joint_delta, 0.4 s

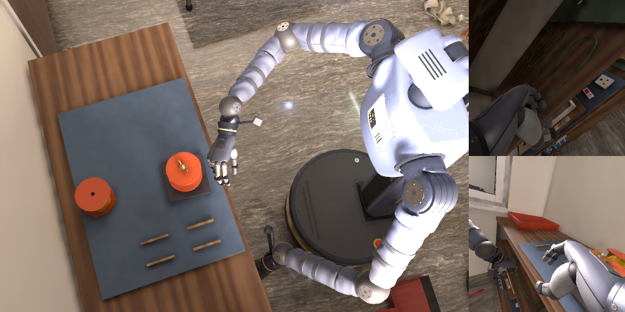R joints 48 35 -65 89 103 -33 -25, 537 2 870, -10 57 -82, 60 69 40, 43, tips 15 18 124, 24 76 125, 6 75 125, -10 40 66, -21 39 59. L joints 25 37 -67 75 -1 -47 72, 503 279 573, -2 15 -99, -99 -12 0, 11, tips 17 -29 106, 18 -65 108, 6 -43 74, -10 -40 66, -21 -39 60. Torso joints 684. Base. Camera 620 506 2355, -7 -36 -93, -99 15 1

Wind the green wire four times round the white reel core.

R500499500500500500501501t500499500i500500500m500500500r500500500l500500500 L546388484378471479458501t500500500i500500500m500500500r500500500l500500500 B500500500
